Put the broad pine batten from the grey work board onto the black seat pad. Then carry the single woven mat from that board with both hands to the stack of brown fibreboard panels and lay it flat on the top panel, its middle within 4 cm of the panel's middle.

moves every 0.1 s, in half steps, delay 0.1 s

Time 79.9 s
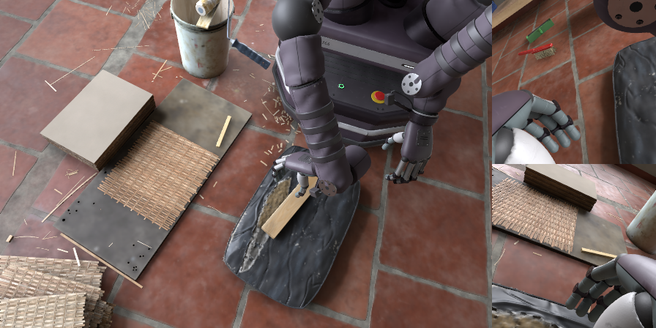C563 R544726348491598484431506572060t515504640i521579641m504579641r487580636l473583620e526607390 L611700356494599509490490599069t515500640i521416641m504416641r488416636l473413621e636557380

R345486572479550492500 L383526526522426510500t500492500i500503499m500501499r500504500l500505500
R345492572479550492500 L383528525523426513500t500501500i500505500m500505500r500504500l500504500
R345494572478550491500e395472607 L386530525523426513500t500501500i500505500m500505500l500504500
R345496572478550491500 L383532525523428516500t500500499i500504500m500505500l500503500
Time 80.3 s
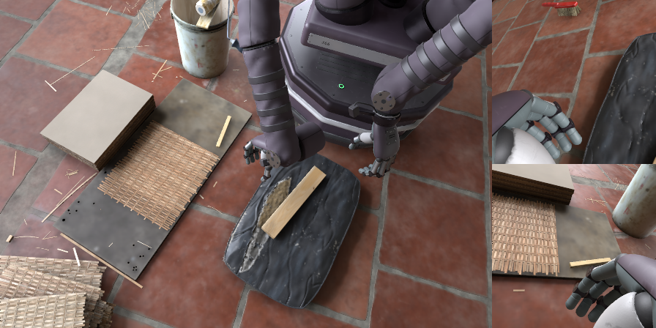C563 R519723359490596474454518587060t515504640i521579641m504579641r487580636l473583620e507600406 L591704361482597516452477585056t515494640i521423640m504422640r488423636l473420621e628565376

R345496572478550491500 L383534525523428518500t500497500i500502500m500502500
R345496572478550491500 L381538525523428522500t500493500i500504500m500502500
R345496572478550491500 L380540522522430524500t501481498i500511498m500505499
R346498570478550491500 L380544522521430526500t500498500i500502500m500501500
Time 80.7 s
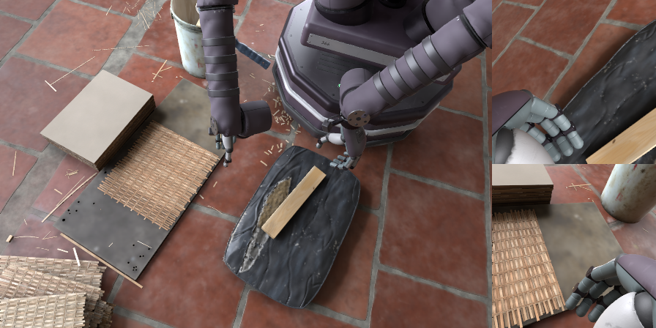C563 R493723370486593465481532593060t515504640i521579641m504579641r487580636l473583620e494596424 L571710365466592517426462555048t515489640i521427640m504426640r488424636l473422621e622577371

R346496570477550493500 L379546521520430527500t500505500i500496500m500499500
R346498570477550493500 L378550523519432529500i500493501
R346498570477550493500 L376552522517432533500
R348504571478550491500 L376556522517434535500e455582501
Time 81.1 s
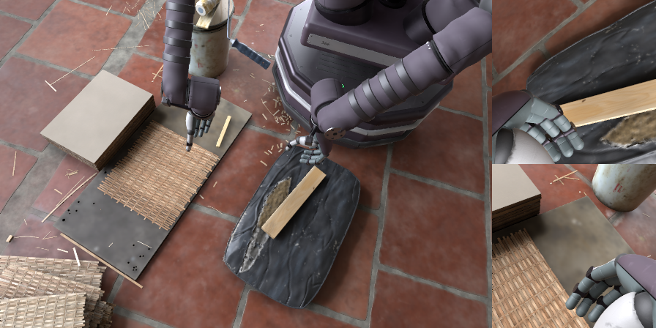C563 R468723381479589459510544589060t515504640i521579641m504579641r487580636l473583620e486597442 L549718368447584510418446518049t515490639i521426640m504426640r488424636l473422621e616591369

R348512571479548492500 L377558520516434536500e452582508
R351524568478546494500 L377560520513436537500
R364538561480542495500 L377560520512438539500
R380546555482536496500 L379558521512440539500
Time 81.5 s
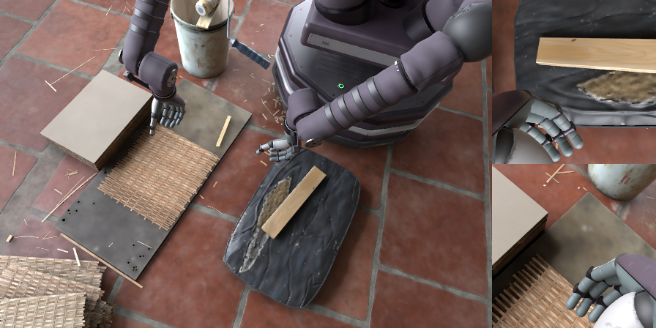C563 R442725392471585455535553577060t515504640i521579641m504579641r487580636l473583620e482606455 L528727370430572493430431483050t515490639i521426640m504426640r488424636l473422621e607605371

R408544542487526496500 L388554519512444535500e456590527
R433538532492518498500 L400546518510452529500e457584533
R463522517496510500500 L421536515507462523500e464566534
R482512509 L444526510505472518500e472552526
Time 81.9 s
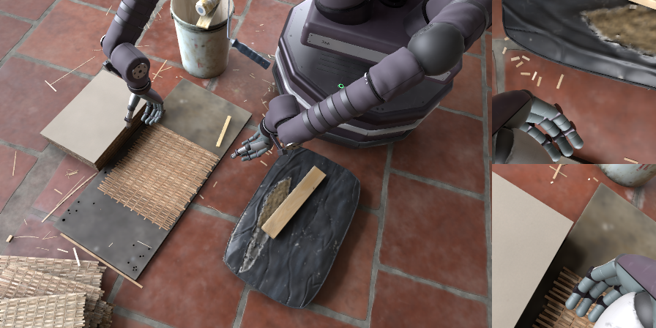C563 R427732399467582454548557567060t515504640i521579641m504579641r487580636l473583620e480617459 L509735372423559474453421460050t515490639i521426640m504426640r488424636l473422621e600619376

L466514506501484512500e485530517
L485506504501492507500
hold
hold
